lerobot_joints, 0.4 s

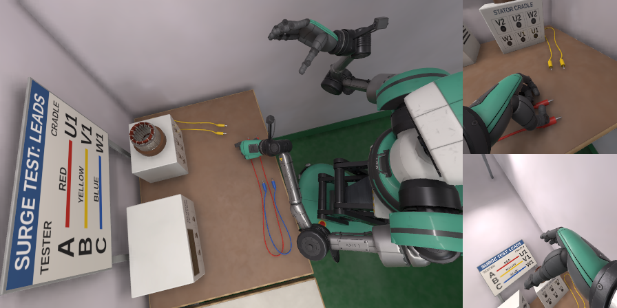R joints 48 35 6 143 34 -70 91, 464 -176 1304, 66 75 -5, 69 -58 44, 96, tips 15 -12 123, 21 106 124, 4 106 125, -13 107 122, -28 104 102. L joints 64 13 -67 94 19 -76 96, 569 -100 853, 14 -45 -88, -95 -30 1, 13, tips 19 -27 106, 17 -67 108, 6 -44 74, -10 -40 66, -22 -39 60. Torso joints 206. Base. Camera 504 279 1751, 13 -33 -93, -98 -15 -9
{"right_j1.pos": 48.1, "right_j2.pos": 34.5, "right_j3.pos": 5.6, "right_j4.pos": 143.5, "right_j5.pos": 33.6, "right_j6.pos": -70.2, "right_j7.pos": 91.3, "right_grip.pos": 100, "right_thumb_x.pos": 14.9, "right_thumb_y.pos": -11.9, "right_thumb_z.pos": 123.1, "right_index_x.pos": 21.1, "right_index_y.pos": 105.6, "right_index_z.pos": 124.2, "right_middle_x.pos": 3.9, "right_middle_y.pos": 106.2, "right_middle_z.pos": 125.3, "right_ring_x.pos": -12.6, "right_ring_y.pos": 106.7, "right_ring_z.pos": 121.6, "right_little_x.pos": -28.1, "right_little_y.pos": 104.4, "right_little_z.pos": 102.2, "left_j1.pos": 63.6, "left_j2.pos": 13.1, "left_j3.pos": -66.5, "left_j4.pos": 93.8, "left_j5.pos": 18.6, "left_j6.pos": -76.4, "left_j7.pos": 96.0, "left_grip.pos": 14, "left_thumb_x.pos": 18.7, "left_thumb_y.pos": -27.1, "left_thumb_z.pos": 106.3, "left_index_x.pos": 17.5, "left_index_y.pos": -66.6, "left_index_z.pos": 107.8, "left_middle_x.pos": 6.3, "left_middle_y.pos": -43.5, "left_middle_z.pos": 74.4, "left_ring_x.pos": -10.0, "left_ring_y.pos": -40.2, "left_ring_z.pos": 66.1, "left_little_x.pos": -21.6, "left_little_y.pos": -38.8, "left_little_z.pos": 59.6, "t1.pos": 205.6, "forward.pos": 0.0, "left.pos": 0.0, "turn_left.pos": 0.0}

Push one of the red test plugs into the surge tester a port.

{"right_j1.pos": 48.2, "right_j2.pos": 34.5, "right_j3.pos": 5.6, "right_j4.pos": 143.4, "right_j5.pos": 33.7, "right_j6.pos": -70.2, "right_j7.pos": 91.3, "right_grip.pos": 100, "right_thumb_x.pos": 14.9, "right_thumb_y.pos": -11.9, "right_thumb_z.pos": 123.1, "right_index_x.pos": 21.1, "right_index_y.pos": 105.6, "right_index_z.pos": 124.3, "right_middle_x.pos": 3.9, "right_middle_y.pos": 106.2, "right_middle_z.pos": 125.3, "right_ring_x.pos": -12.6, "right_ring_y.pos": 106.7, "right_ring_z.pos": 121.6, "right_little_x.pos": -28.1, "right_little_y.pos": 104.3, "right_little_z.pos": 102.2, "left_j1.pos": 63.2, "left_j2.pos": 13.0, "left_j3.pos": -67.1, "left_j4.pos": 93.6, "left_j5.pos": 17.6, "left_j6.pos": -76.1, "left_j7.pos": 96.4, "left_grip.pos": 5, "left_thumb_x.pos": 17.5, "left_thumb_y.pos": -31.9, "left_thumb_z.pos": 106.3, "left_index_x.pos": 17.9, "left_index_y.pos": -59.5, "left_index_z.pos": 107.9, "left_middle_x.pos": 6.0, "left_middle_y.pos": -43.6, "left_middle_z.pos": 74.7, "left_ring_x.pos": -10.1, "left_ring_y.pos": -40.2, "left_ring_z.pos": 65.9, "left_little_x.pos": -21.2, "left_little_y.pos": -38.8, "left_little_z.pos": 58.9, "t1.pos": 205.2, "forward.pos": 0.0, "left.pos": 0.0, "turn_left.pos": 0.0}
